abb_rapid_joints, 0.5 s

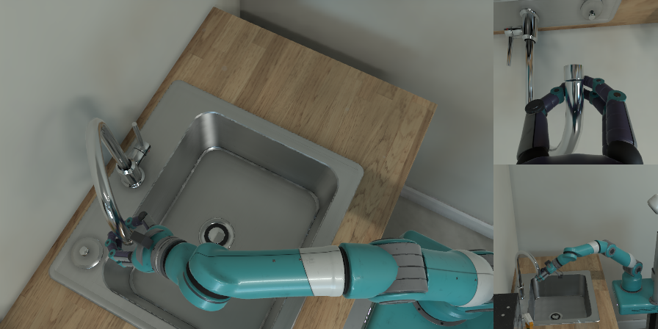R joints -31 40 47 -49 57 -61, 655 239 1145, 81 -1 -59, 2 100 0, 12, tips 0 -14 122, 10 14 123, -10 9 122. Torso joints 516. Camera 394 300 1930, 16 -32 -93, -89 -46 1
MoveAbsJ [-30.6,40.5,46.5,-49.5,57.0,-61.0], vmax, fine, tool0;
g_MoveTo 11.6;
Set_thumb [0.0,-14.2,122.1];
Set_index [9.7,14.1,123.3];
Set_middle [-9.7,9.5,121.6];
Set_torso [516.0];

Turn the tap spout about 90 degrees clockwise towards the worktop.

MoveAbsJ [-31.1,38.9,48.8,-50.0,56.7,-59.9], vmax, fine, tool0;
g_MoveTo 37.7;
Set_thumb [0.0,-30.3,122.0];
Set_index [9.7,28.6,123.3];
Set_middle [-9.7,26.1,122.6];
